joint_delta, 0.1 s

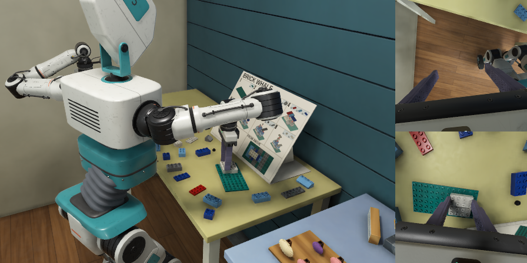R joints 105 43 -122 109 -86 66 -78, 430 -204 821, 0 1 -100, 65 76 1, 56. L joints 114 112 -88 134 -79 114 -155, 219 440 972, 0 0 -100, 0 -100 0, 128. Torso joints 322. Base. Camera -548 -873 1569, 68 58 -45, 65 -76 1

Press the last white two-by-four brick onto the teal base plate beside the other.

R495497499496498497500490 L500498500499500500501500 B500500500
